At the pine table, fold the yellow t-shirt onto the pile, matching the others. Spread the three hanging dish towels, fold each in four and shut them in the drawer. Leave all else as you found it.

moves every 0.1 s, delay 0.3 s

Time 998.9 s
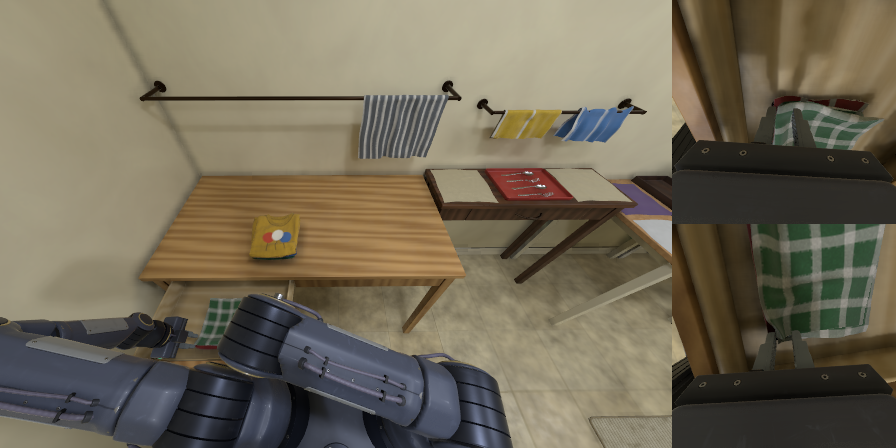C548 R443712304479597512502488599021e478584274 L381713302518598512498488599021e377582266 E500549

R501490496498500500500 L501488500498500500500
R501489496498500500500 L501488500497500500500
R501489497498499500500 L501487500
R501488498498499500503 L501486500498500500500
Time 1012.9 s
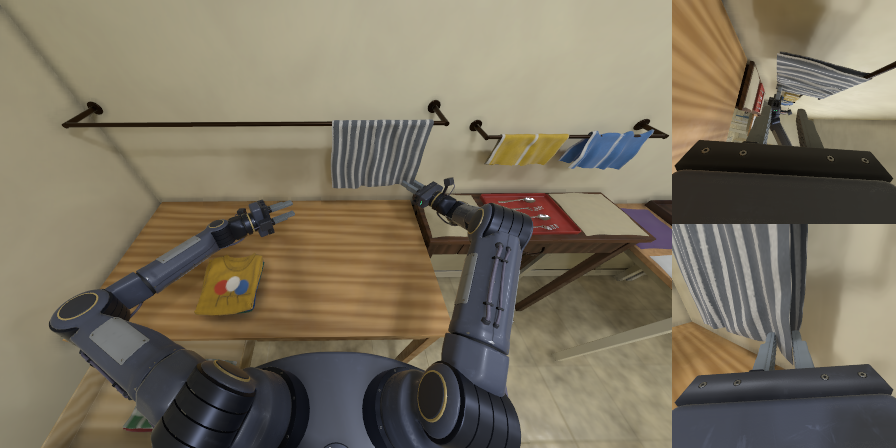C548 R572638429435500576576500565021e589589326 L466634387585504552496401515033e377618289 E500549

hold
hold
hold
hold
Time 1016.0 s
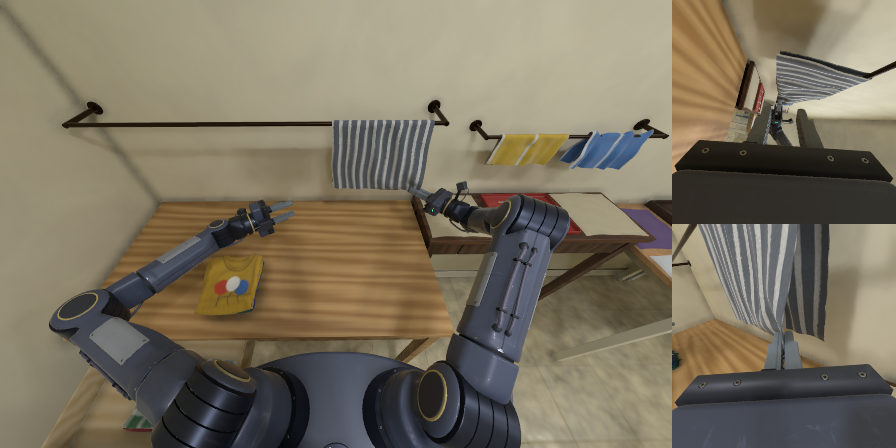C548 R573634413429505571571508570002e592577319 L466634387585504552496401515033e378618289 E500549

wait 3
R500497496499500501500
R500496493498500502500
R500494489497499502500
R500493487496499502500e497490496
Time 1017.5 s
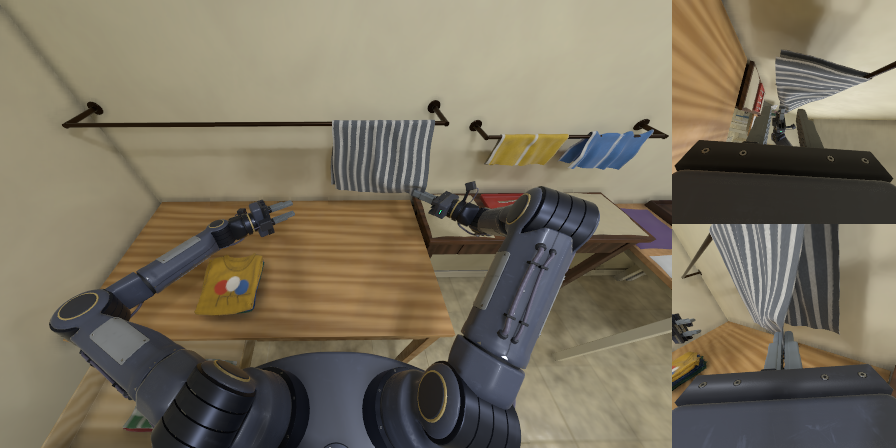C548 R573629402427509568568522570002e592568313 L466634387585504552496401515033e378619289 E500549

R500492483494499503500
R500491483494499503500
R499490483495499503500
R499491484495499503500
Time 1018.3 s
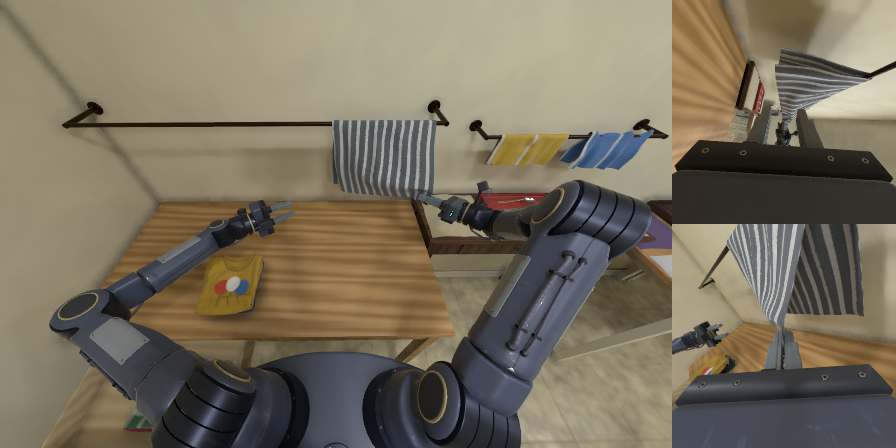C548 R572622389425513565564538567002e592558304 L466634387585504552496401515033e378619290 E500549

R501498496499500501500
R500499498
R500499499
hold
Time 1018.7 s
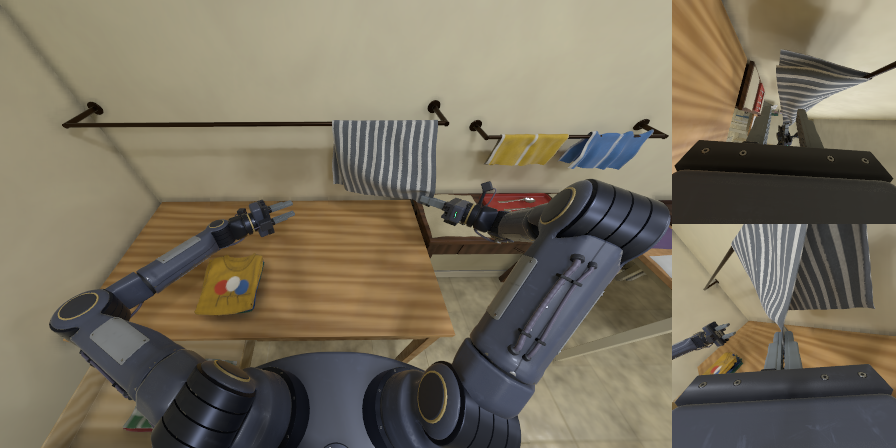C548 R572621385424514563563541566002e592555301 L466634387585504552496401515033e378619290 E500549

hold
hold
hold
hold
hold
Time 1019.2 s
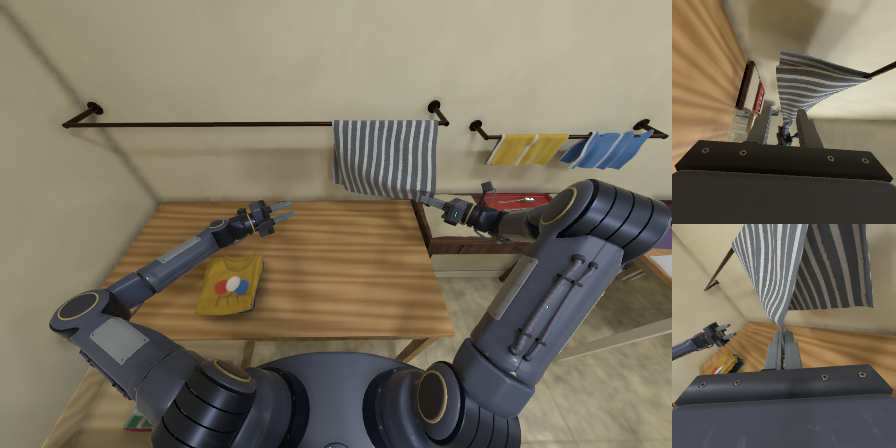C548 R572621385424514563562542566002e592555301 L466634387585504552496401515033e378619290 E500549

hold
L505499501
L510498503
L516498506501500499500
L520498509501499499500
L523499510501498498500
L525498511
L524498511501499499500
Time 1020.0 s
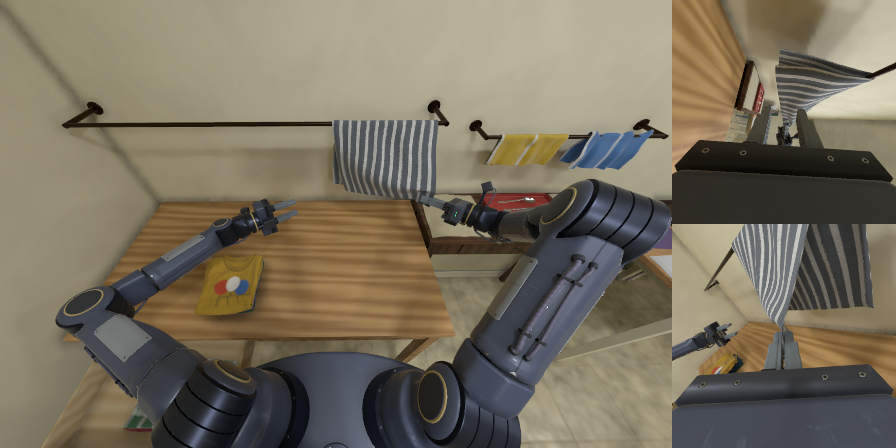C548 R572621385424514563562542566002e592555301 L470634389585504552495401514033e379619292 E500549

L525498511501499499500
L525499511501498498500
L525498511501498498500
L523498511
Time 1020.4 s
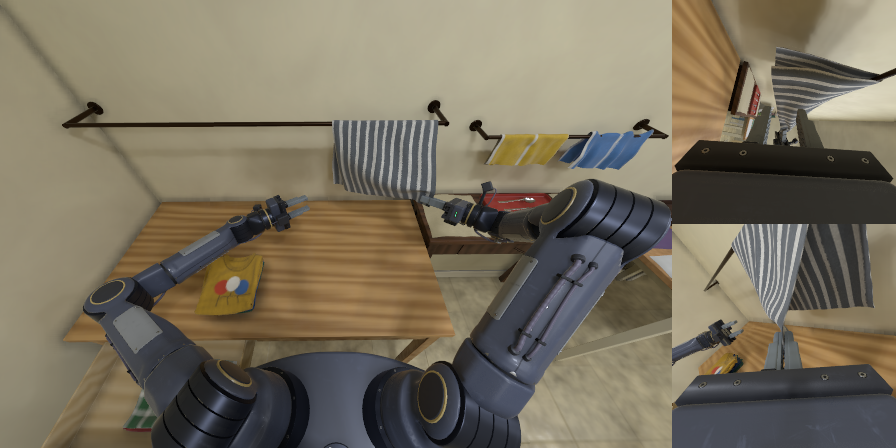C548 R572621385424514563562542566002e592555301 L480633394584501554493401513033e384623300 E500549

L519498509501499499500
L514499506501499499500
L511499503501499499500
hold
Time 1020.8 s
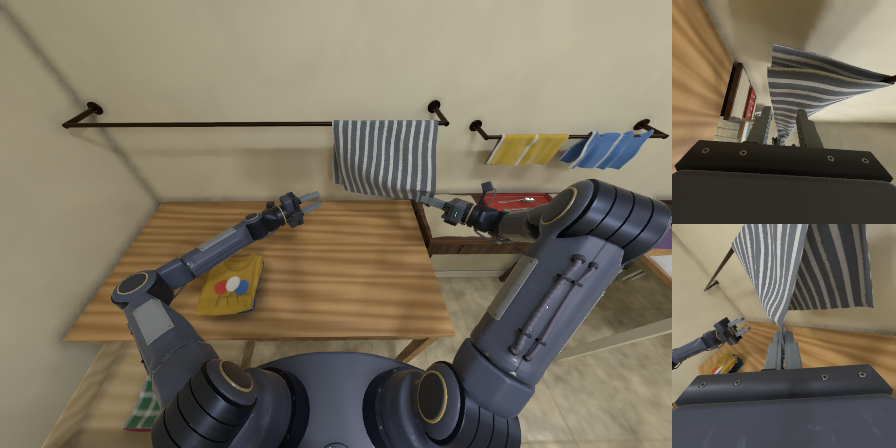C548 R572621385424514563562542566002e592555301 L490633399583499555491401512033e390627307 E500549

L502499500
hold
hold
hold
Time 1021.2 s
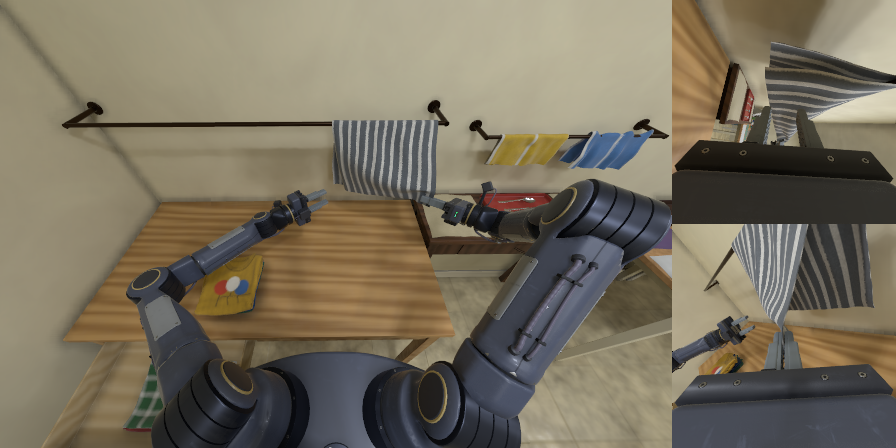C548 R572621385424514563562542566002e592555301 L494633401583497556489401511033e393630310 E500549

Le500496501
Le500489503
Le500484504
Le500482504
Le501482504
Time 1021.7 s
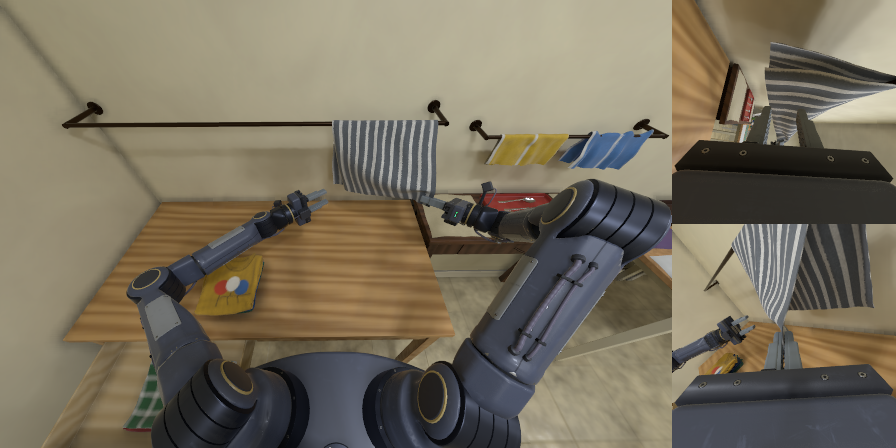C548 R572621385424514563562542566002e592555301 L494633401582497556489401511033e393630310 E500549

Le501482503
Le502480504
Le503477505
Re499502499 Le505473506
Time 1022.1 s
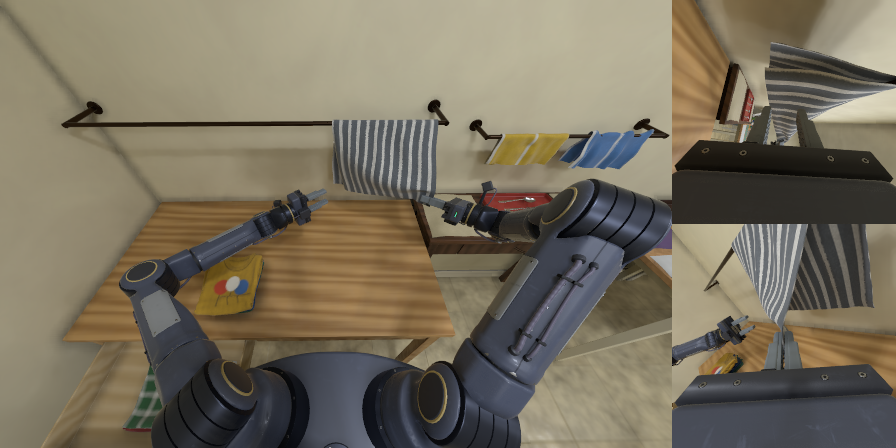C548 R572620385424514563562542566002e592555301 L494633401582497556489401511033e393622311 E500549

Le508469507
Le510468507
Le513468508
Le516465508
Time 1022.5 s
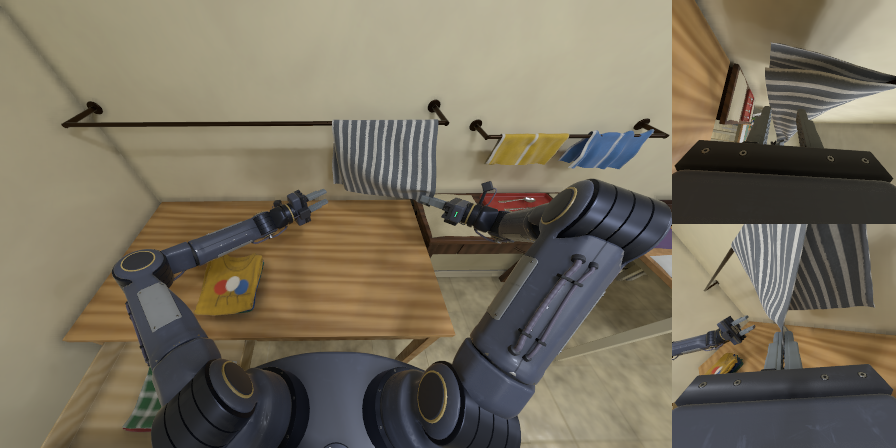C548 R572620385424514563562542566002e592555301 L494633401583497556489401511033e394613313 E500549

Le517468507
hold
hold
hold
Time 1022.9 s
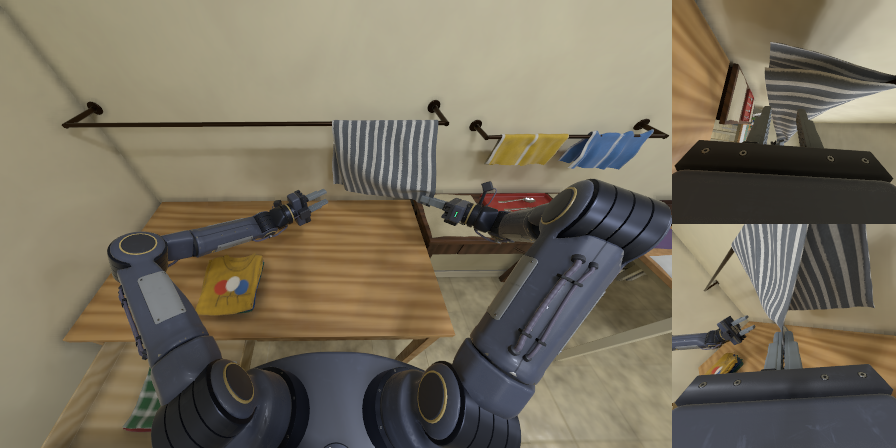C548 R572621385424514563562542566002e592555301 L494633401583497556489401511033e399600316 E500549

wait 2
L501501500501500499500
L502503502502499497500
L504506504502499495500
L506507505503498494500
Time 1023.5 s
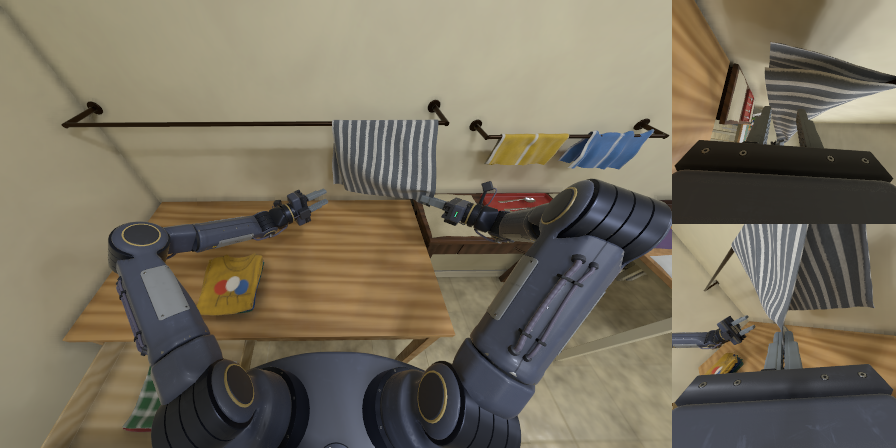C548 R572621385424514563562542566002e591555301 L494633401583497556489401511033e401595316 E500549

L507508505503498493500
L507508506504498492500
L507508507504498492500
L508508508504498493500
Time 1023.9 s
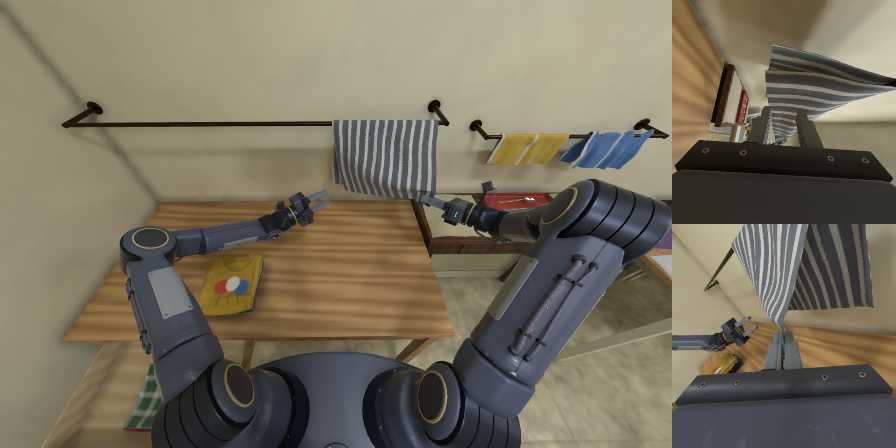C548 R572621385424514563562542566002e591555301 L495635403582492557485402508033e402602319 E500549

L508508508504498492500
L508507507504498493500
L506504504502498495500
hold
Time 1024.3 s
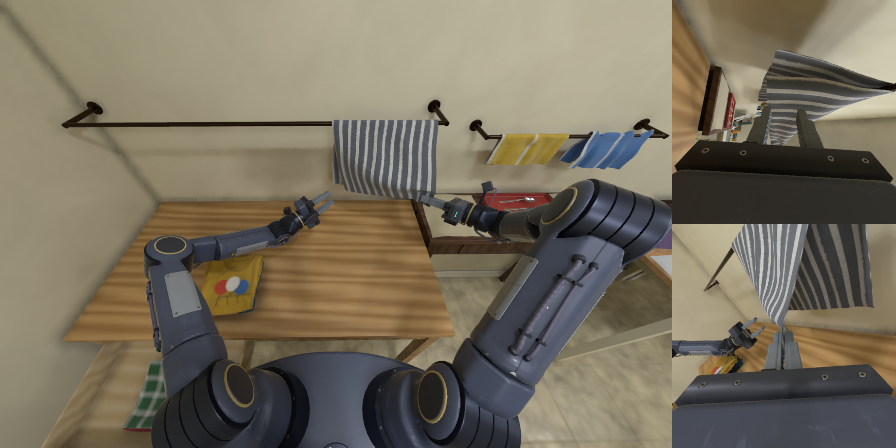C548 R572621385424514563562542566002e591555301 L499639406578479559473404502033e405614322 E500549

hold
hold
hold
hold
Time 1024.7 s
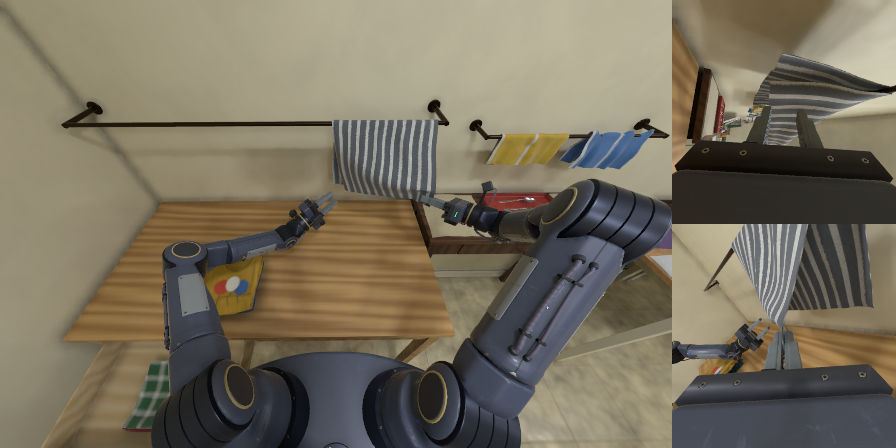C548 R572621385424514563562542566002e591555301 L501641409575471560466406498033e409621324 E500549

L503502502502500497500
L507505506504499494500
L510507509505498493500
L510506509505497494500
L508504508505497494500
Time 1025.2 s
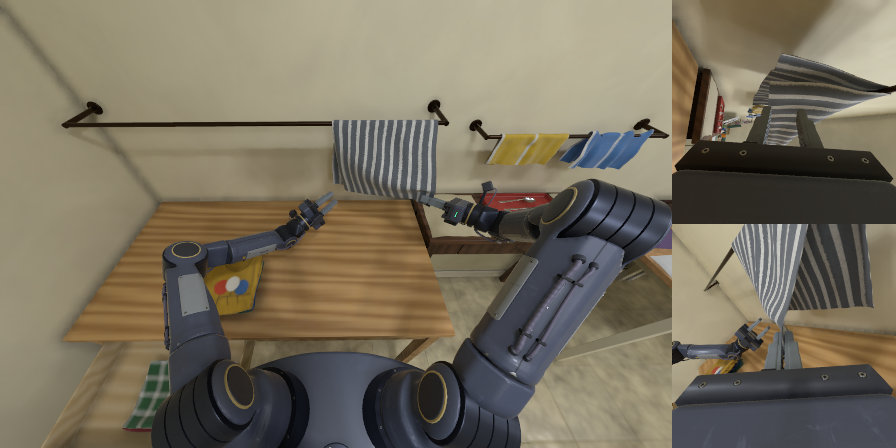C548 R572620385424514563562542566002e591555301 L502641409574470560465406497033e409622324 E500549

L508503507504497495500
L506503505503497496500
L504502503
L501501501501499499500
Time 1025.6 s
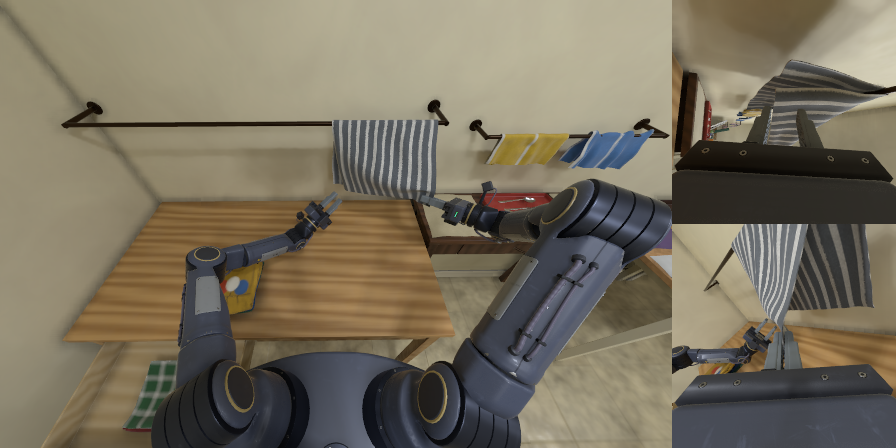C548 R572621385424514563562542566002e591555301 L506644413569459559457411489033e418632327 E500549

hold
hold
hold
L500498500
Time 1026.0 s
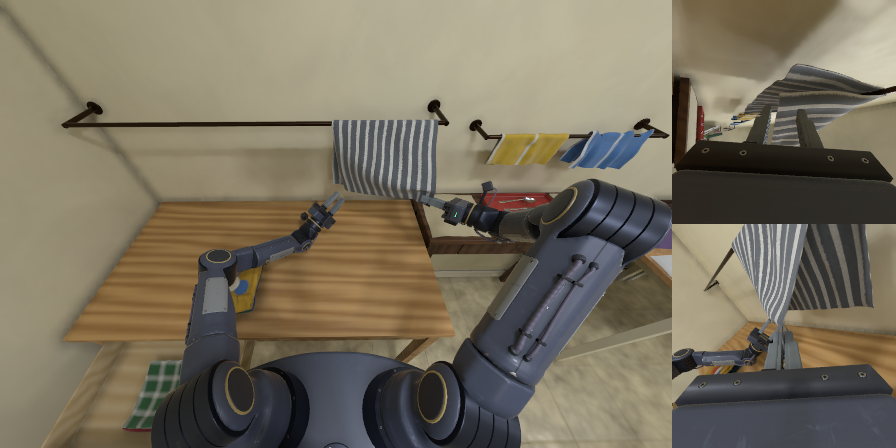C548 R572621385424514563562542566002e591555301 L508645415566455560454413485033e422636328 E500549

L502497501
L504495503
L505495504
L505494505
L505494505
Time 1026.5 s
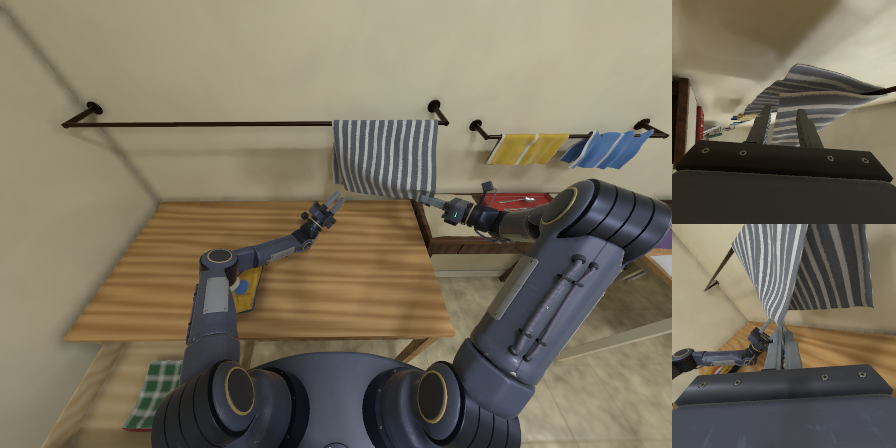C548 R572621385424514563562542566002e591555301 L508645416566455560454413485033e422636328 E500549

L506493505
L506494505
L506494506
L506494506
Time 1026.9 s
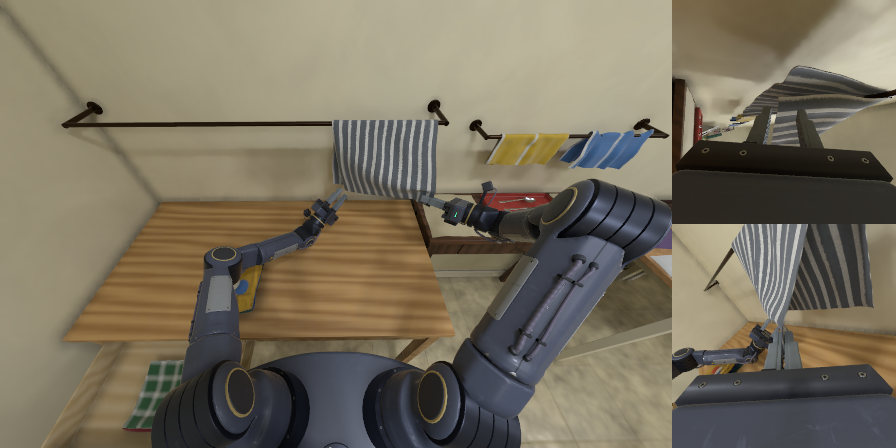C548 R572621385424514563562542566002e591555301 L511643418566455560454413485033e425635329 E500549

L506493505
L505494505
L505494504
L505495504
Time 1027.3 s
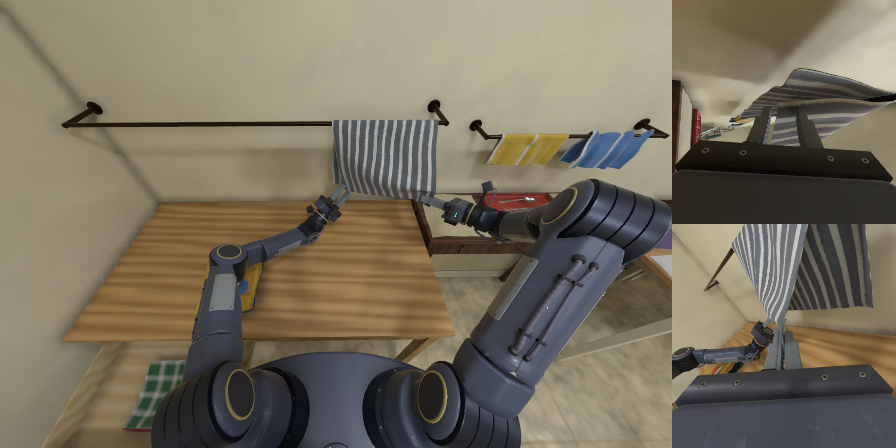C548 R572621385424514563562542566002e591555301 L513640421566455560454413485033e429634331 E500549

L503496503
L502497501
L500498500
hold
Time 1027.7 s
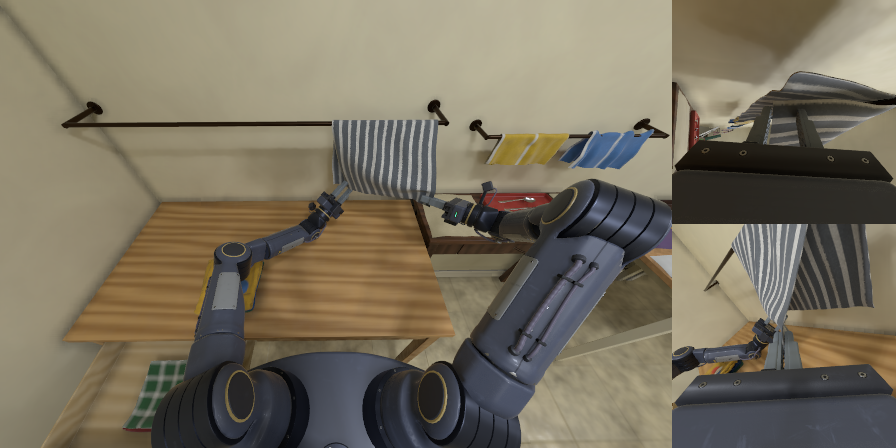C548 R572621385424514563562542566002e591555301 L516638423566455560454413485033e432633332 E500549

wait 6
L498498498500500500506
L498497498500500500513
L498496499
L499495499500500500521
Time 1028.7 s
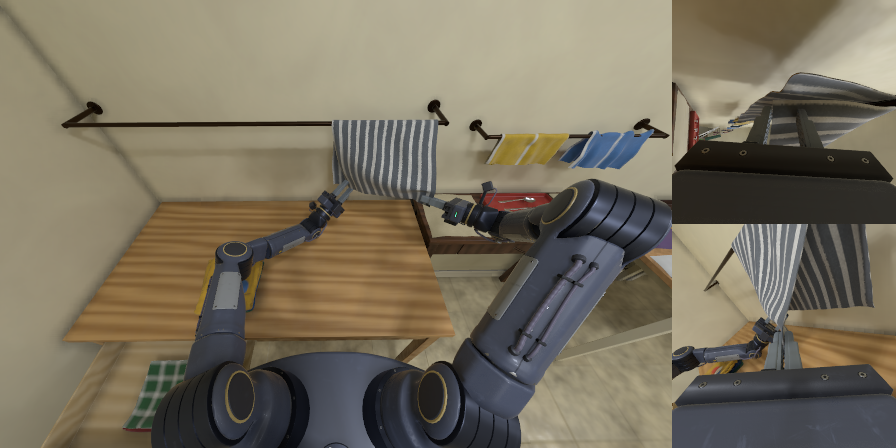C548 R572621385424514563562542566002e591555301 L516638424566455560454413485033e433633332 E500549

L498494499
L498494499500500499514
L498495499
L499495498501500500503
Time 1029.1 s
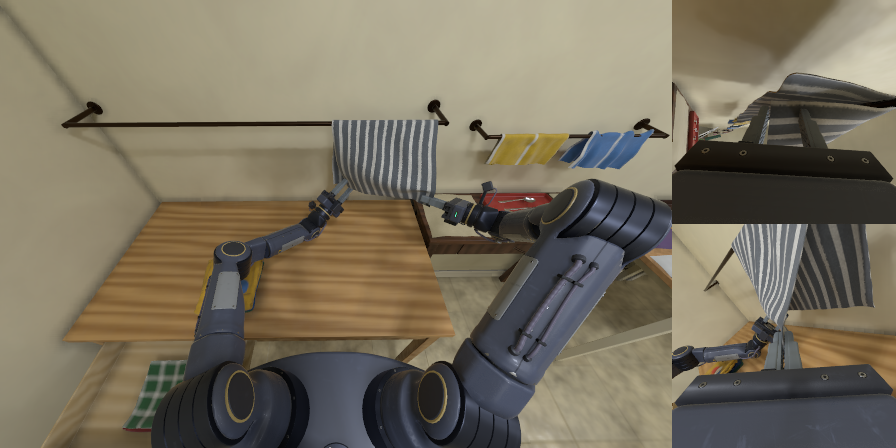C548 R572621385424514563562542566002e591555301 L516637424566455560454413485047e432632332 E500549

L498495499
L499496499500500500500
L499498499
hold
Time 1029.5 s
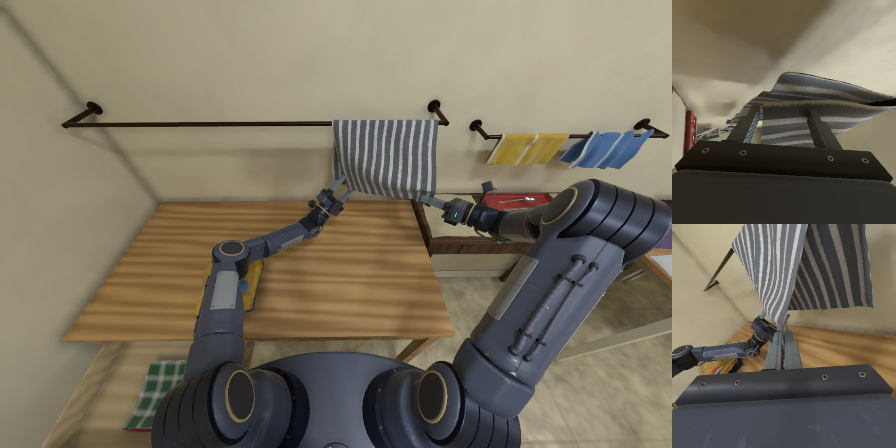C548 R572621385424514563562542566002e591555301 L515635424566455560453413485064e431631332 E500549

L498498499
L498497498
L498496498
L498496498
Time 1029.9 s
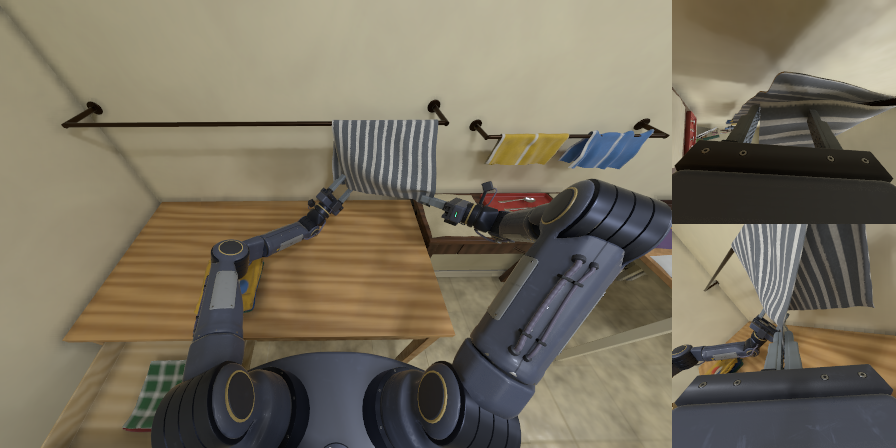C548 R572621385424514563562542566002e591555301 L515635424566455560453413485064e431631332 E500549

L498496498
L498496498
L498497499
hold
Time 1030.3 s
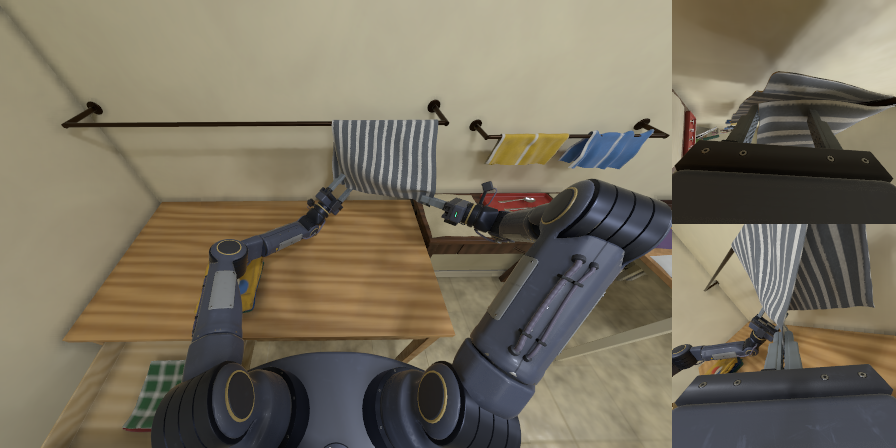C548 R572621385424514563562542566002e591555301 L514633423566455560453413485064e430630332 E500549

hold
hold
hold
hold
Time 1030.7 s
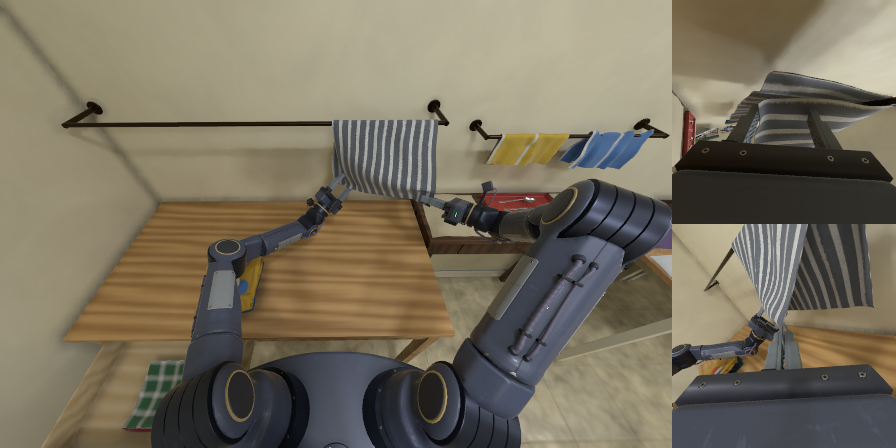C548 R572621385424514563562542566002e591555301 L514633423566455560453413485064e429630332 E500549

L501501499500500500488
L502503499500500500476
L502504499
L502504499500500500469
L502504500
L502504500500500500485
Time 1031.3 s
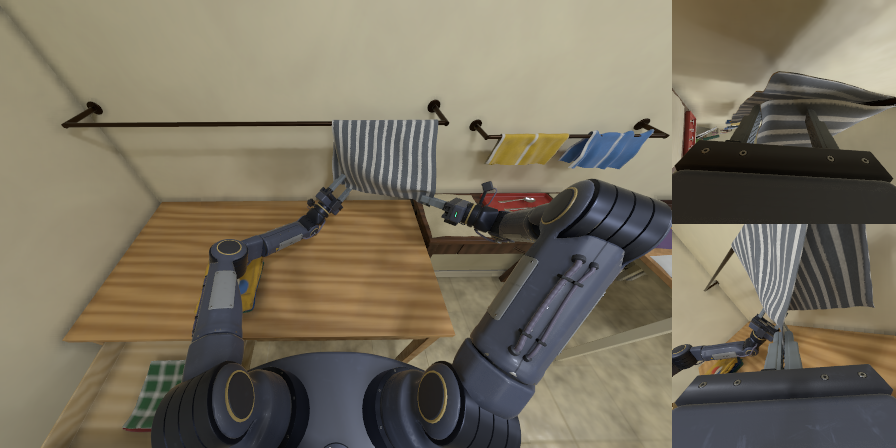C548 R572621385424514563562542566002e591555301 L515634424566455560453413485052e430630332 E500549

L502504500
L503505499500500500485
L503505499
L502505500
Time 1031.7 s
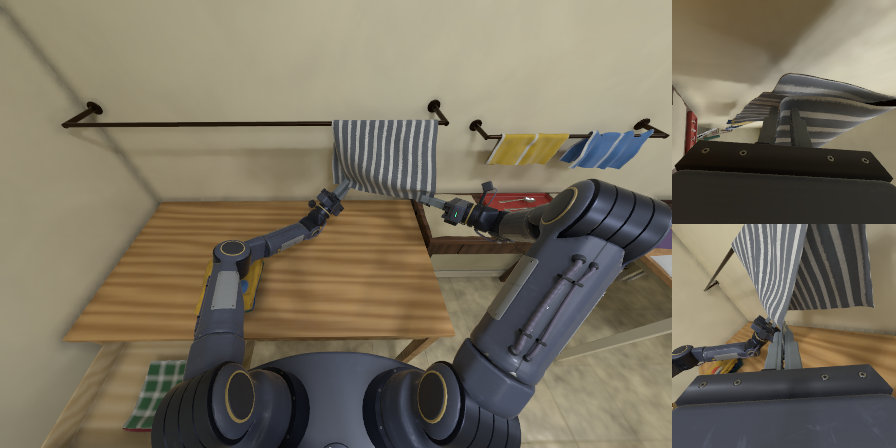C548 R572621385424514563562542566002e591555301 L516636424566455560453413485015e432631332 E500549

L501503500
hold
hold
hold
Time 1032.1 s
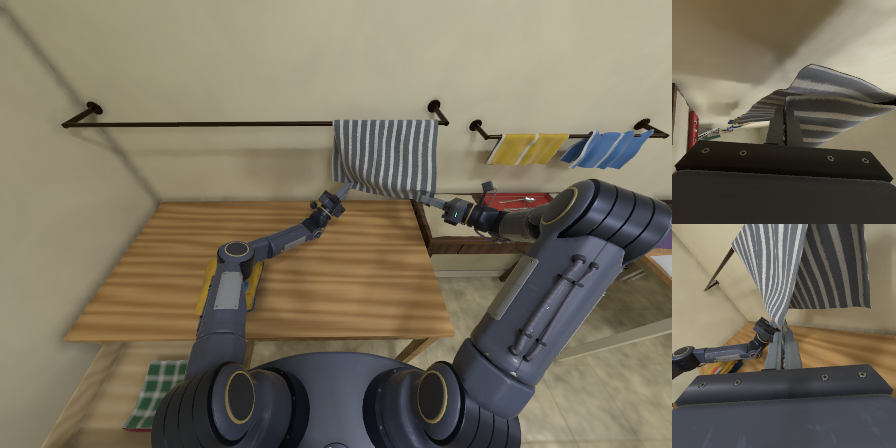C548 R572621385424514563562542566002e591555301 L517638424566455560454413485002e434633332 E500549

hold
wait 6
R500498498499500500500 L498495496499500501500
R501496498497500501500 L496490492497499503500
R501494497495501501500 L494484487495499505500e474479497
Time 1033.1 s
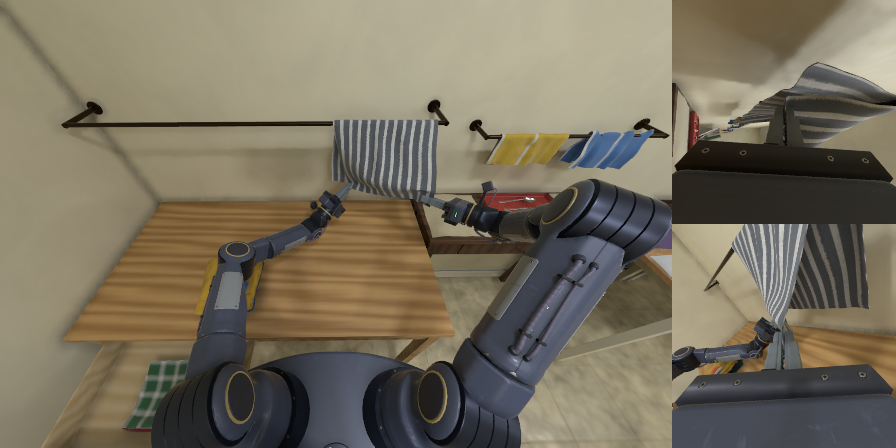C548 R572621385424514563562542566002e591555301 L517639424566455560454413485002e434633332 E500549

R502492496494501502500 L494481484494499507500
R502491495494501502500 L493478482493498508500
R503491496493501502500 L493477481492498509500
R502490495493501502500 L493476479492498509500
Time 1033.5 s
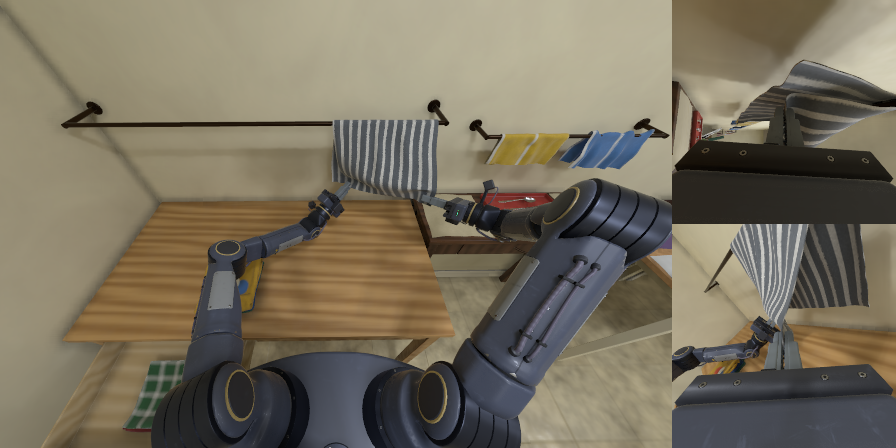C548 R573620385424515563562545564002e591554300 L516635422567460563457410489002e427629331 E500549

R501489494493502503500 L493476479492498509500
R500488494493502502500 L494477479494499508500
R500488494492502502500 L495477479496499507500
R500487493492502502500 L494478479496499507500
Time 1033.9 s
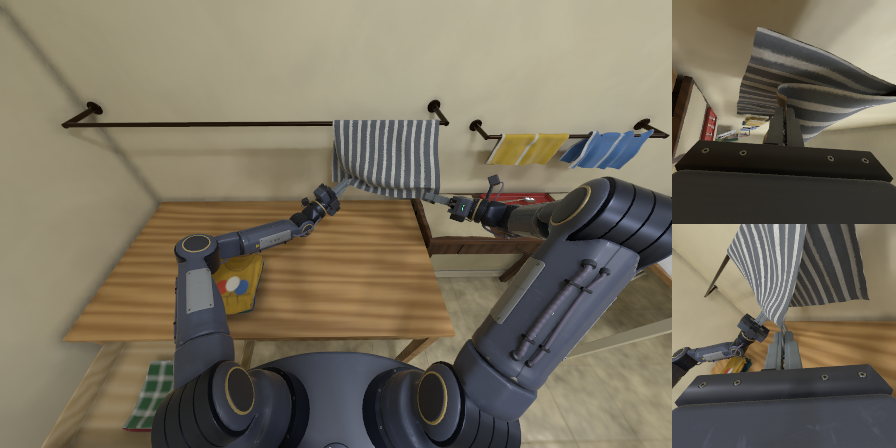C548 R574616384425519563562553558002e590551297 L513626415569475568468405498002e414618327 E500549

R499487492492502502500 L493476479497499507500
R499486492493502502500 L493477479497499506500
R499486492492502502500 L494477479497499506500
R500484491492502501500 L494477479497499506500
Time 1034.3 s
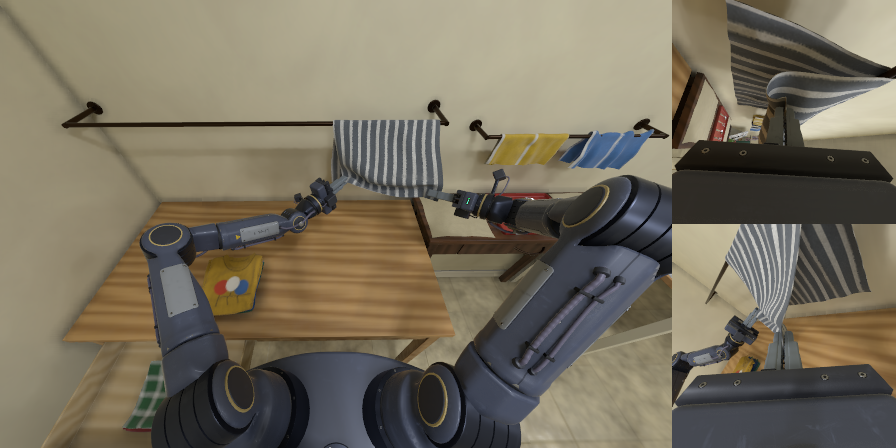C548 R574612381426524563562561550002e588547292 L511617406569488571479402504002e408601323 E500549

R500483490492502501500 L494477479497499507500
R500483489493502502500 L494478479497499507500
R500484490493502502500 L495478479497499506500e510453471
R500483490492502502500 L495477479497499506500e515450467
